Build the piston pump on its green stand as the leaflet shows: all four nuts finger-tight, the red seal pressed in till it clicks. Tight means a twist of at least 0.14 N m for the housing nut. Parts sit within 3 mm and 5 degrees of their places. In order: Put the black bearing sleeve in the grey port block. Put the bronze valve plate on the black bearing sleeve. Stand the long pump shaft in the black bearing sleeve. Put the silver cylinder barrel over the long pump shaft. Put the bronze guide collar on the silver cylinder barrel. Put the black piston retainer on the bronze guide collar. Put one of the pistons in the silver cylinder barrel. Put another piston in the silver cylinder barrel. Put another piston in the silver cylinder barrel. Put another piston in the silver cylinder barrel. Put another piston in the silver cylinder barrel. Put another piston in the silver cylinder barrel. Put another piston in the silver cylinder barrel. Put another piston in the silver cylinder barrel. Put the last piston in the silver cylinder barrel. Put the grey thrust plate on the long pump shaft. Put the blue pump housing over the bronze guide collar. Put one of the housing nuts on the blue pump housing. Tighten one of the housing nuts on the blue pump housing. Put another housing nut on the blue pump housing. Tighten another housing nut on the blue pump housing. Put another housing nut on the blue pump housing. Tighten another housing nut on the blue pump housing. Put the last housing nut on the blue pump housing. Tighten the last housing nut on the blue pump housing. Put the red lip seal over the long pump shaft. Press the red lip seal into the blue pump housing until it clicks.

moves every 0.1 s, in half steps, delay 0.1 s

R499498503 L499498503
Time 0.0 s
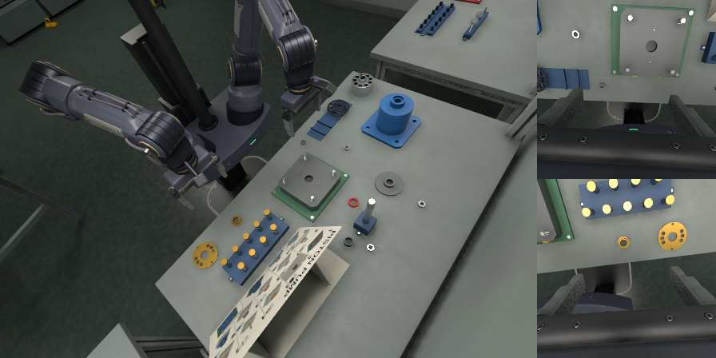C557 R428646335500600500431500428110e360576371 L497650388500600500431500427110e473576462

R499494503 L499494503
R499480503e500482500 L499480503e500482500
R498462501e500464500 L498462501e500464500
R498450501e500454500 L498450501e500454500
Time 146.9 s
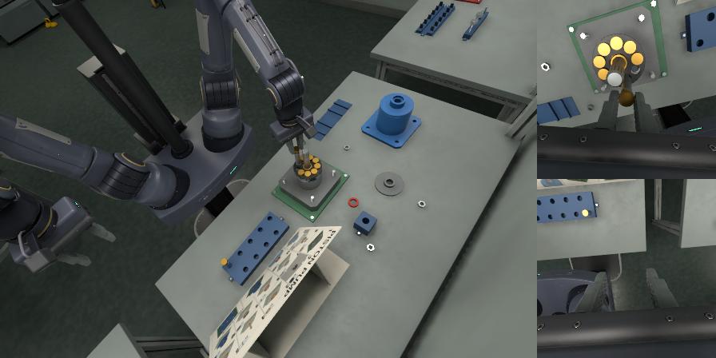C557 R389615289500600500434500425050e331563342 L488664373500600500412500452019e454560427

L498540501
L498550501
L498550501
L498540501
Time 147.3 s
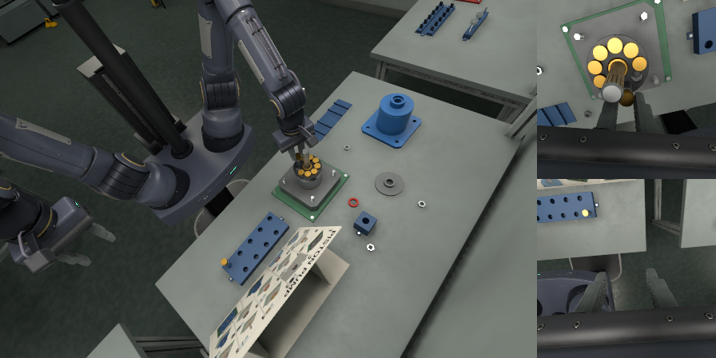C557 R389615289500600500434500425050e331563342 L488673373500600500412500452019e457561422

L499526503
L499516503e501502480
L499508503e497500486
Le498500494
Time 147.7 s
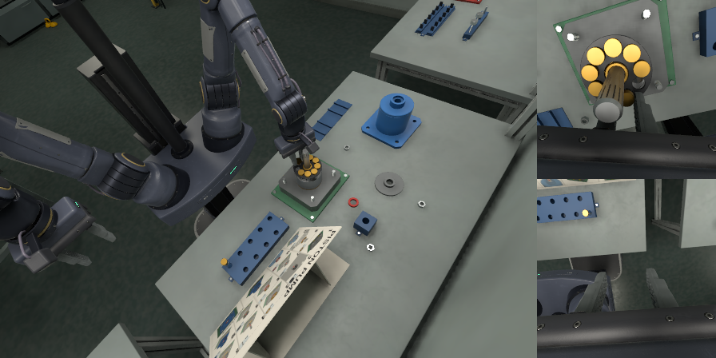C557 R389615289500600500434500425050e331562342 L488678373500600500412500452019e459562417

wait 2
L498500501500500500515
L498500501500500500511
hold
L499500503
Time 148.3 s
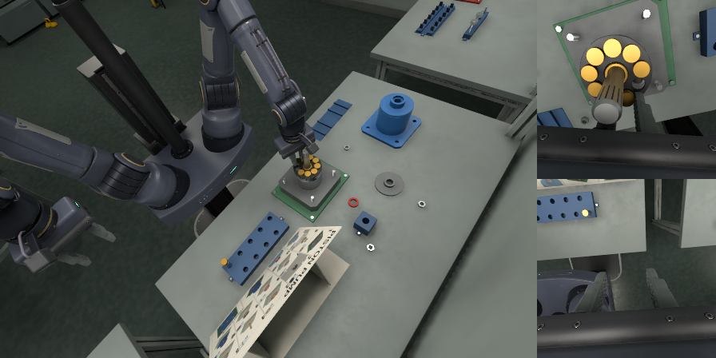C557 R389615289500600500434500425050e331562342 L488678373500600500412500452023e458562416

hold
hold
hold
hold
L479480495
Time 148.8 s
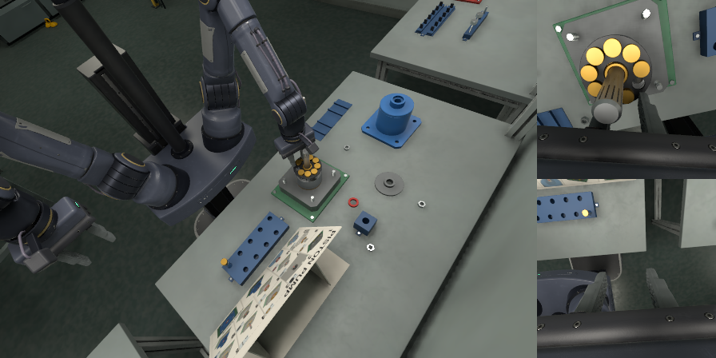C557 R389615289500600500434500425050e331562342 L488678373500600500412500452030e458562416

L455462487500500500503
L427468475
L410486469
L402500465
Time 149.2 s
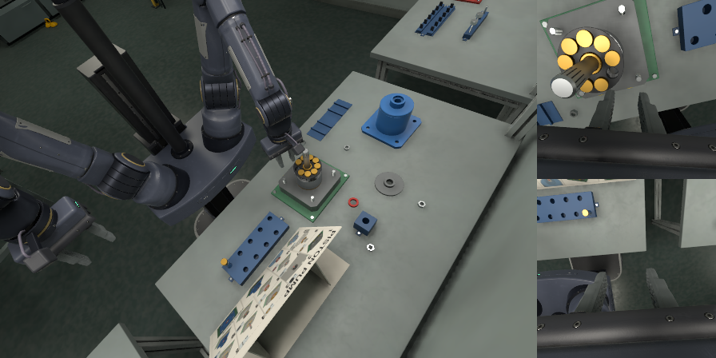C557 R389615289500600500434500425050e331562342 L477673369500600500412500452033e454560420

L402508465
L403514461
L406516451
L416518439
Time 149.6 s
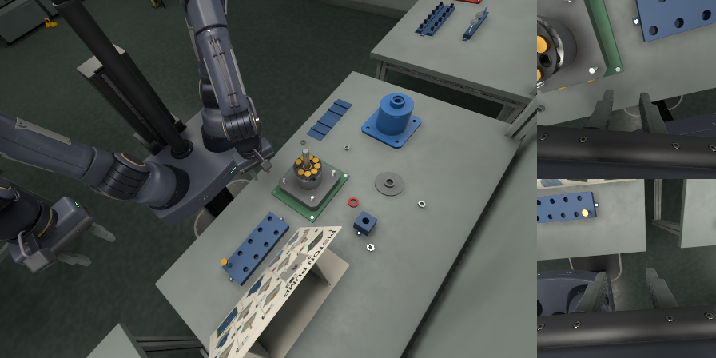C557 R389615289500600500434500425050e331562342 L456675360501600500412501452033e448559414

L427518429
L437518421
L443516414
L450516408
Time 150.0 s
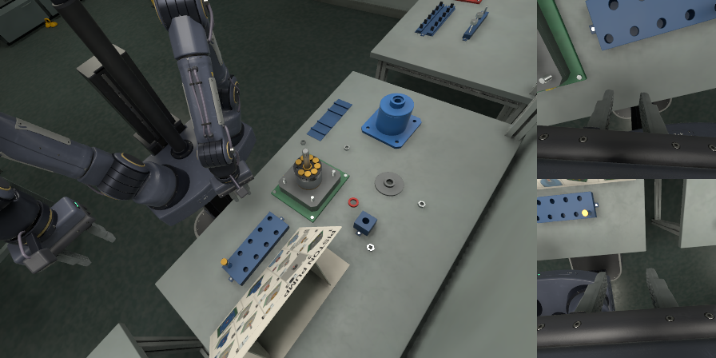C557 R389615289500600500434500425050e331562342 L440680341500600501412501452033e439563394

L455518406
L461518405
L468516405
L470514407
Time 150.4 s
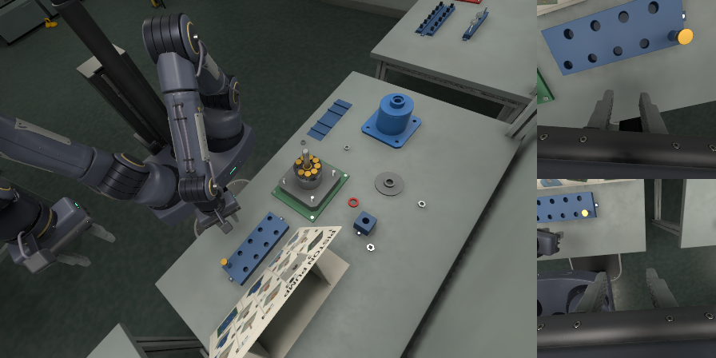C557 R389615289500600500434500425050e331562342 L432683323500600501412501452033e435569381

L475514409
L480512422
L487508441
L491504458
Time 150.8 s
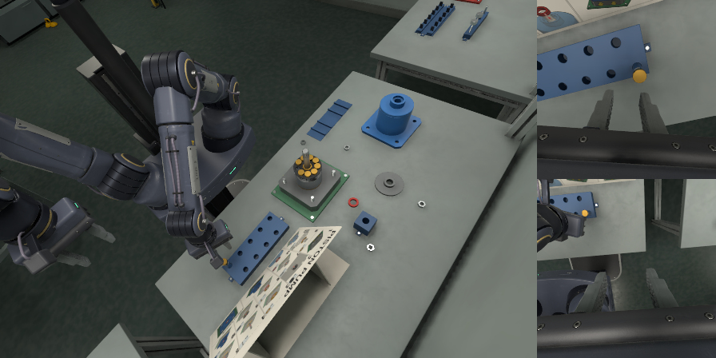C557 R389615289500600500434500425050e331562342 L427686304500600501412500452033e431579368

L495504474
L498502488
hold
hold
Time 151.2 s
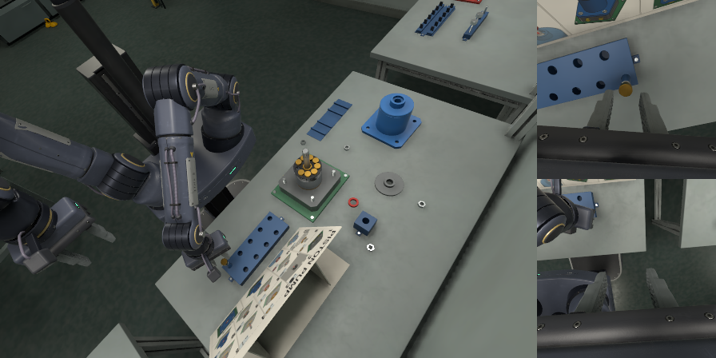C557 R389615289500600500434500425050e331562342 L426687299500600500412500452033e430584364

hold
hold
hold
L501498504
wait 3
L499518504
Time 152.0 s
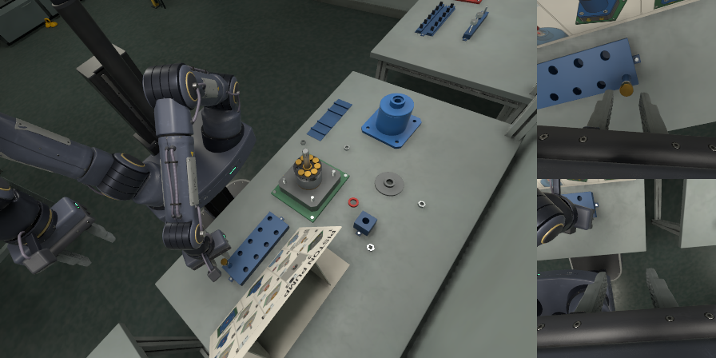C557 R389615289500600500434500425050e331562342 L426687299500600500412500452033e430584364

L499536504
L501536504
L501522502
L501512502
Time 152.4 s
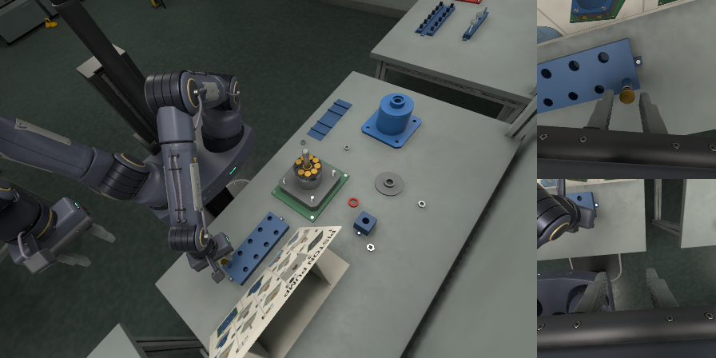C557 R389615289500600500434500425050e331562342 L427693299500600500412500452033e430586362

hold
hold
L499496503500500500476
hold
hold
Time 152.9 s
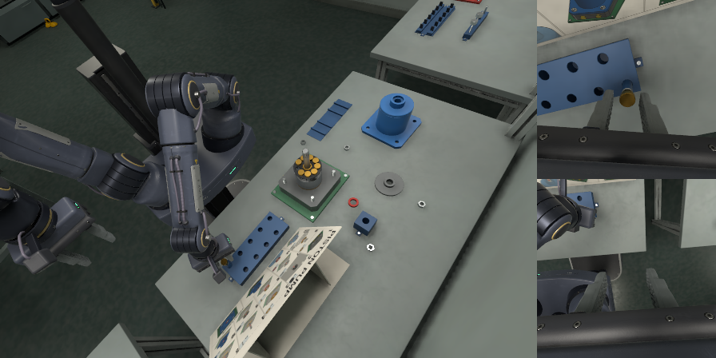C557 R389615289500600500434500425050e331562342 L427694299500600500412500452033e430587361

hold
hold
hold
hold
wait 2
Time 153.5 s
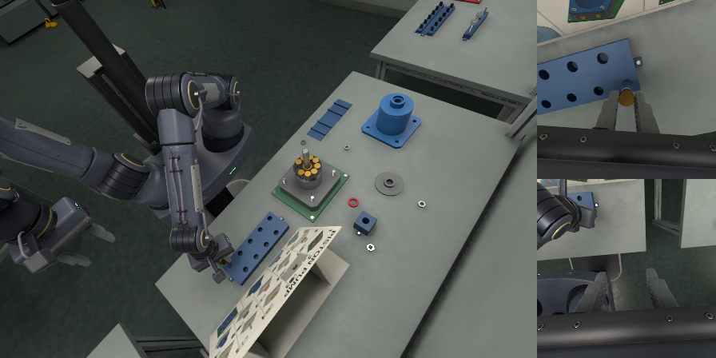C557 R389615289500600500434500425050e331562342 L426694299500600500412500452020e430587361

hold
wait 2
L501464504
L501428504
L502402506500498500500
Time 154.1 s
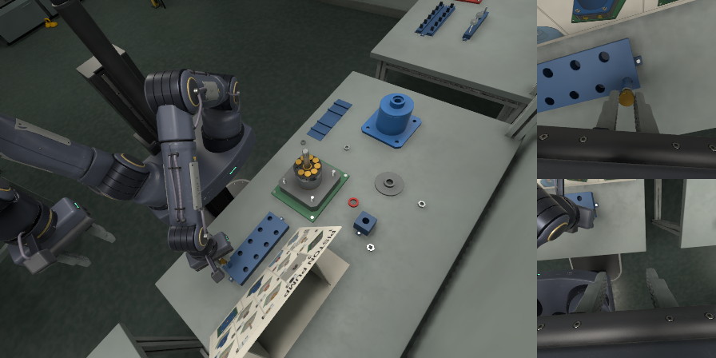C557 R389615289500600500434500425050e331562342 L427687300500600500412500452019e431583364

L509396512500496500500
L529406534500490500500
L550424556500484500500
L563446573500480500500e521450569
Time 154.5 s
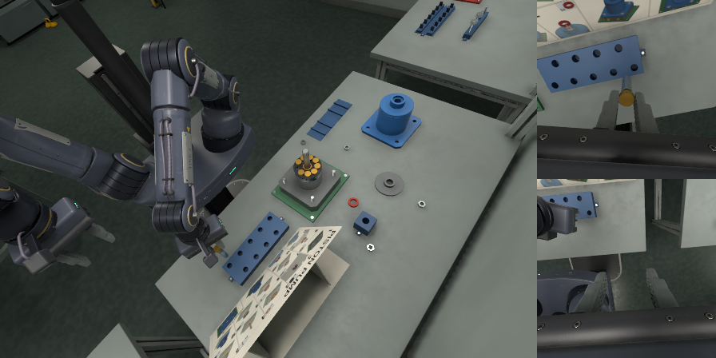C557 R389615289500600500434500425050e331562342 L431669304500600500415500447019e432576372

L570460581500478500500
L572470582500476500500
L575476583502476499500
L576482585502476499500
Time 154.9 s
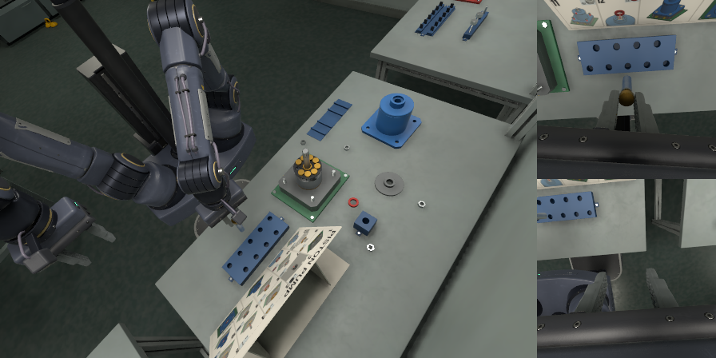C557 R389615289500600500434500425050e331562342 L446661321500600499425499434019e438566388

L576486587500474500500
L576488585500474500500
L576488587502476499500
L576492585502476499500
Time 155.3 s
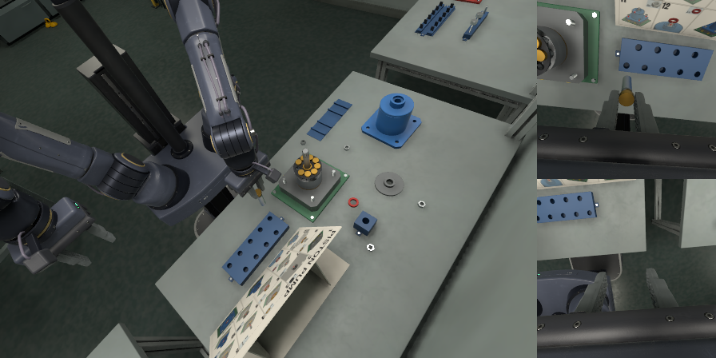C557 R389615289500600500434500425050e331562342 L462658339500600500439499421019e444560403

L575494583500476500500
L573494584500476500500
L570498581502476499500
L559502568501480497500
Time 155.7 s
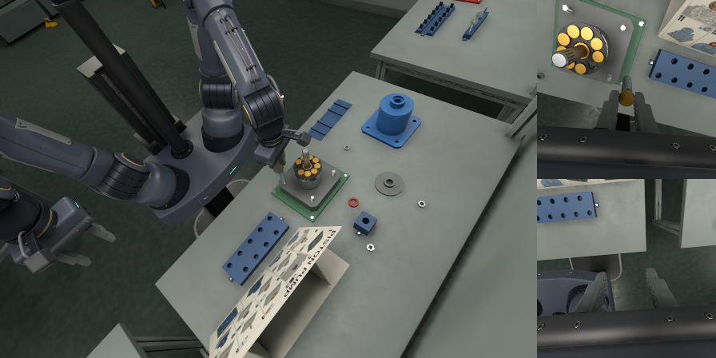C557 R389615289500600500434500425050e331562342 L478657357499600500454499411019e449559417

L547506553499484498500
L530510536500490500500
L516512520
L507508508502498499500
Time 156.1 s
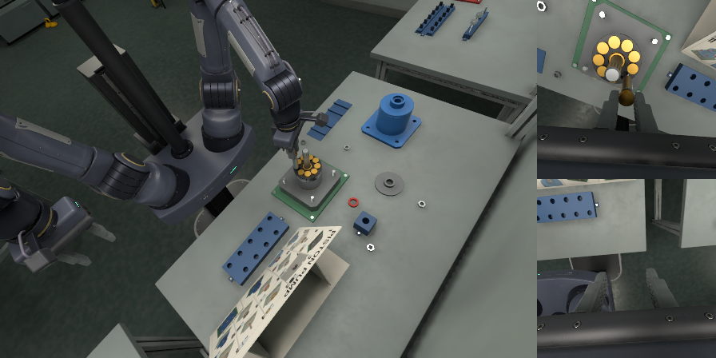C557 R389615289500600500434500425050e331562342 L487659367500600500463500407019e451559423

hold
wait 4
L498498501
hold
hold
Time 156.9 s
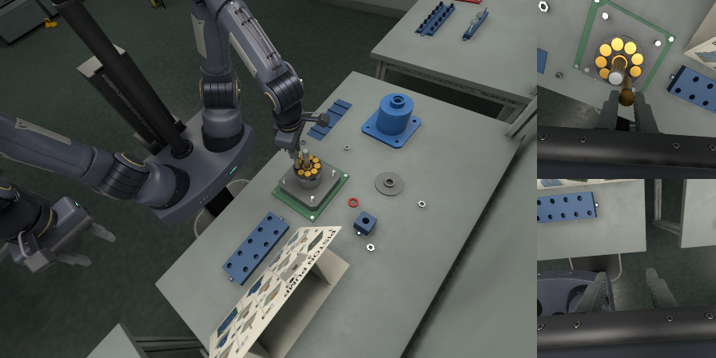C557 R389615289500600500434500425050e331562342 L488660367500600501464500407019e451559422

hold
L497508503
L495518504
L497524503
L499528503
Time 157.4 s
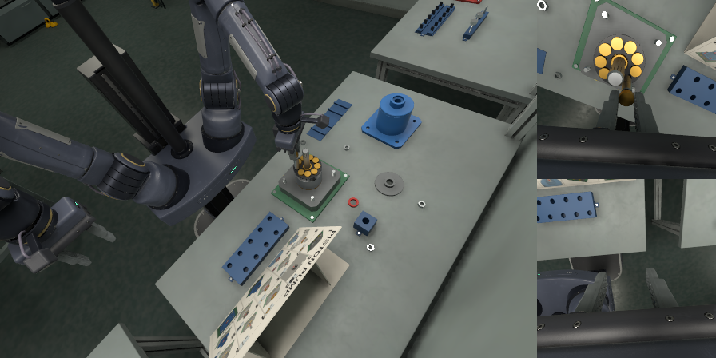C557 R389615289500600500434500425050e331562342 L487662367500600500464500407019e452559421

L499540503
L499550503
L498550501e507510461
L498540501e505508466
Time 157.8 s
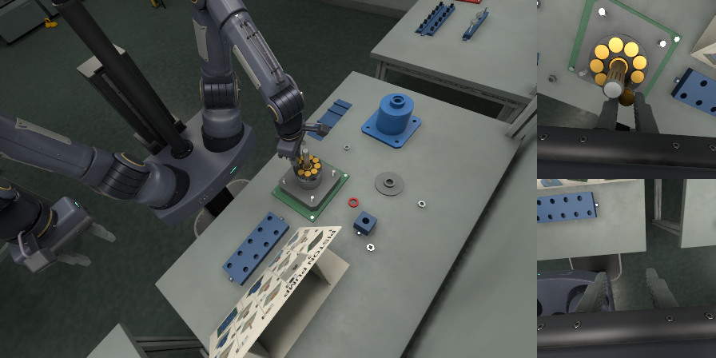C557 R389615289500600500434500425050e331562342 L487671368500600501464500407019e454560415

L499530503
L499518503
L499508503
hold
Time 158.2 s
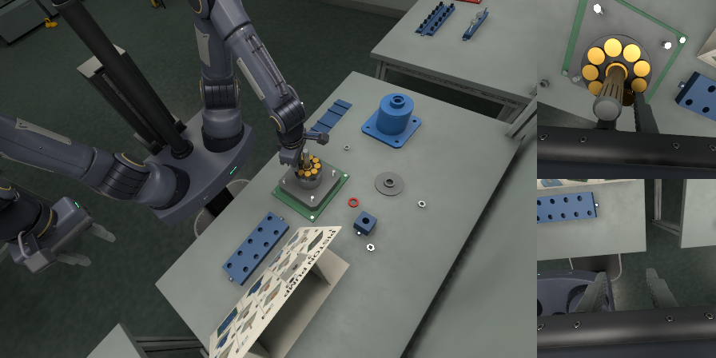C557 R389615289500600500434500425050e331563342 L487678367500600501464500407019e455562410

hold
L499498503500500500515
L499498503500500500511
hold
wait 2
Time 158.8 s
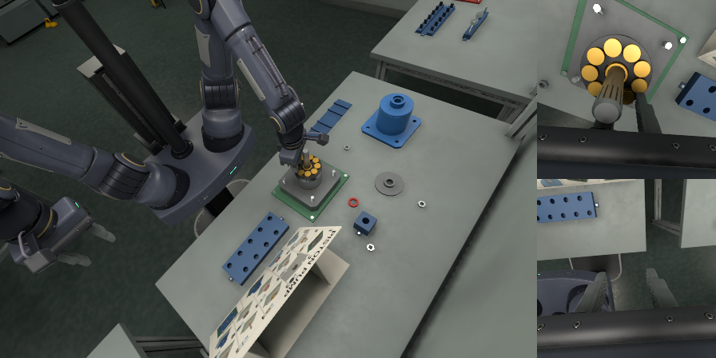C557 R389615289500600500434500425050e331563342 L487678368500600500464500407030e455562410

hold
hold
hold
L498466501
L498432501500500500528
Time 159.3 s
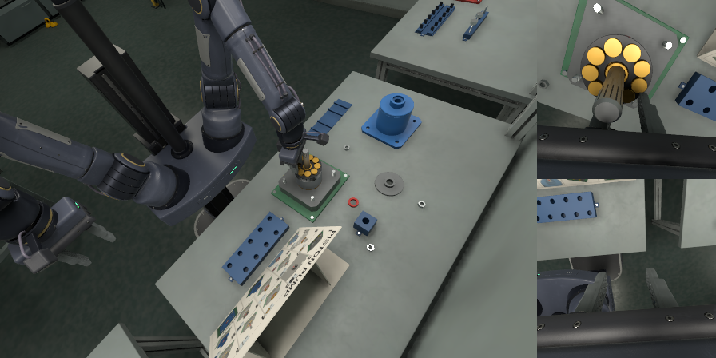C557 R389615289500600500434500425050e331563342 L487678368500600501464501407030e455562410

L499406503
L501398502
L511392500
L523406500500500500500
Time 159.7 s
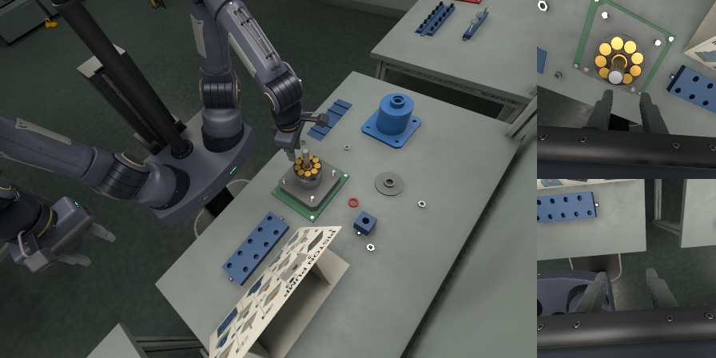C557 R389615289500600500434500425050e331563342 L487657367500600500464500407042e451559422

L552454498
L579508495
L590548495
L588562496
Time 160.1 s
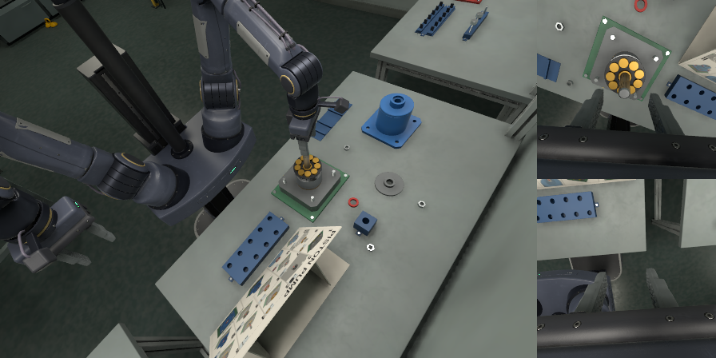C557 R389615289500600500434500425050e331563342 L500651367500600500464500407058e452559422

L584566497
L583566495
L585568495
L585568495
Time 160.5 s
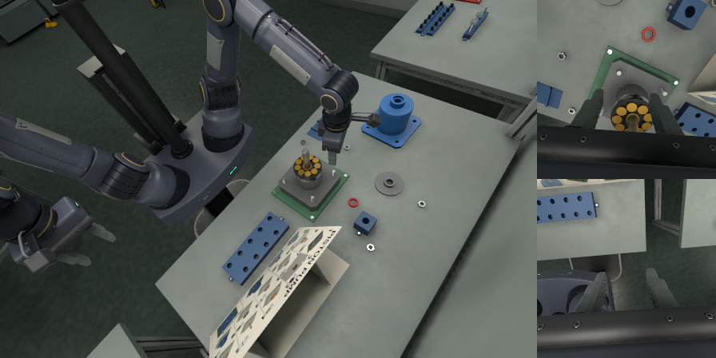C557 R389615289500600500434500425050e331563342 L519665365500600501464500407058e463566407

L584568497
L583564495
L583564495
L583568495
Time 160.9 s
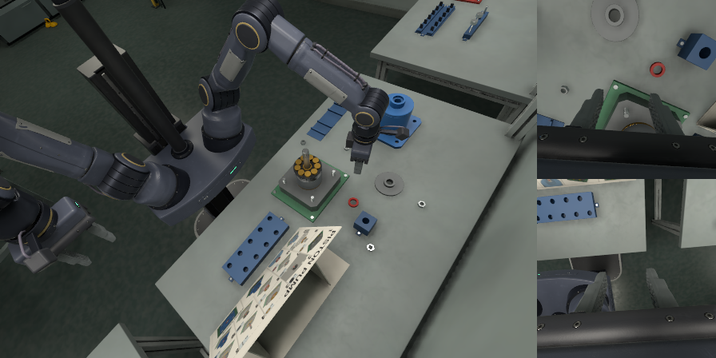C557 R389615289500600500434500425050e331563342 L539682364499600501464500407058e481581396

L582566496
L579562495
L569552496
L552540496
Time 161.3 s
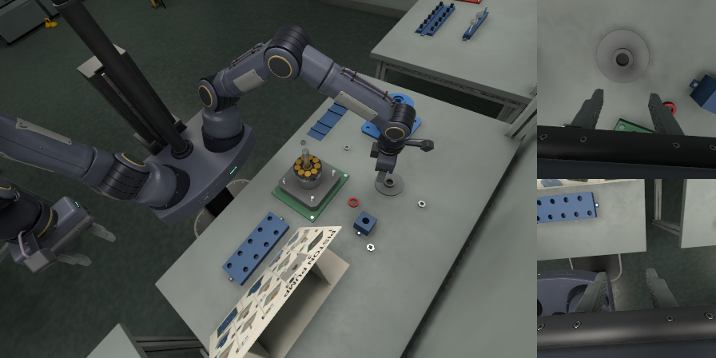C557 R389615289500600500434500425050e331563342 L556695363499600501464500407058e494598392

L535528498
L523518500
L511508500
hold
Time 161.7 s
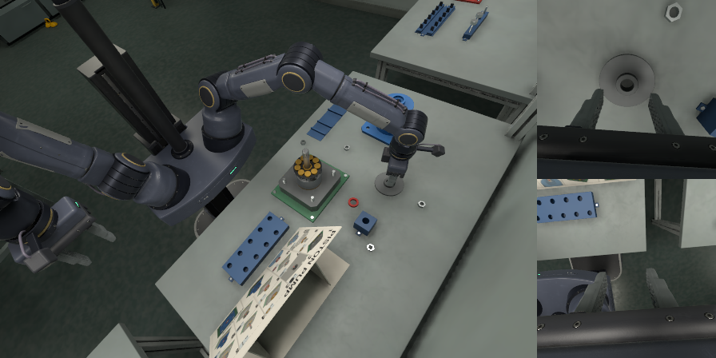C557 R389615289500600500434500425050e331563342 L562699363500600500464500407058e497605391

hold
hold
L498516501
L498536501
L498544501
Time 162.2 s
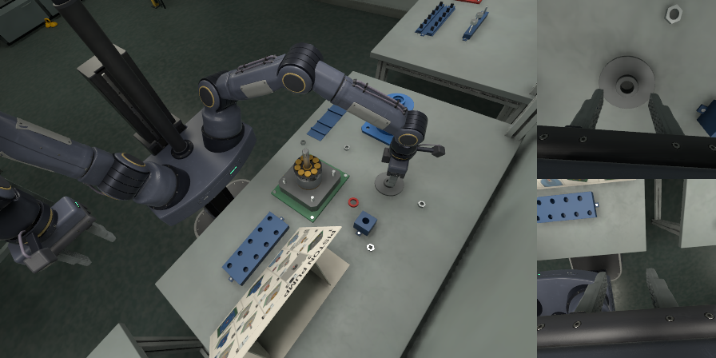C557 R389615289500600500434500425050e331563342 L562701363500600500464500407058e498606391

L500538500
L498530501
L498520501
hold
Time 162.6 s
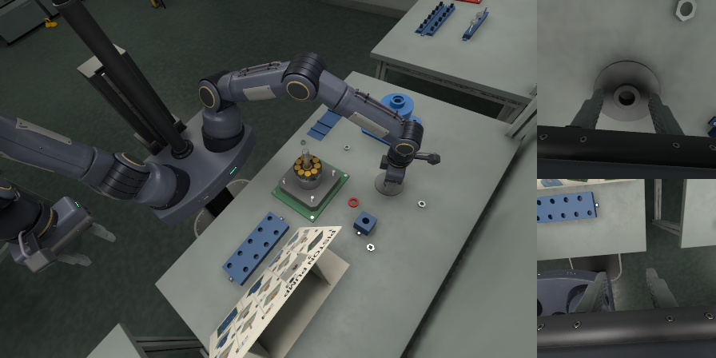C557 R389615289500600500434500425050e331563342 L562710363500600500464500407058e500611390

L498500501
L498498501500500500465
hold
hold
